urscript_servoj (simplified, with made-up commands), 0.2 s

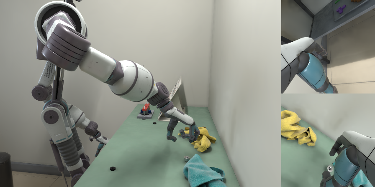R joints 40 79 -65 112 26 -50 79, 546 -491 859, 1 -1 -100, 94 -34 1, 33, tips 24 21 137, 24 94 138, 8 54 93. L joints -25 13 -5 88 -19 -23 26, 217 303 445, -6 16 -99, -100 -1 6, 119, tips 22 14 152, 30 -130 154, 6 -130 154. Torso joints 564. Camera 182 -1447 1281, 17 97 -20, 98 -18 0
right: servoj([0.7048, 1.3726, -1.1296, 1.9522, 0.4592, -0.8718, 1.3716])
right: rq_move(185)
right: set_thumb([0.024, 0.021, 0.137])
right: set_index([0.024, 0.094, 0.138])
right: set_middle([0.008, 0.054, 0.093])
left: servoj([-0.4403, 0.2255, -0.0917, 1.5302, -0.3258, -0.4042, 0.4616])
left: rq_move(0)
left: set_thumb([0.022, 0.014, 0.152])
left: set_index([0.030, -0.130, 0.154])
left: set_middle([0.006, -0.130, 0.154])
set_torso([0.564])

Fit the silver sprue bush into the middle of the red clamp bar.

right: servoj([0.6785, 1.3889, -1.1286, 1.8783, 0.4608, -0.7814, 1.3568])
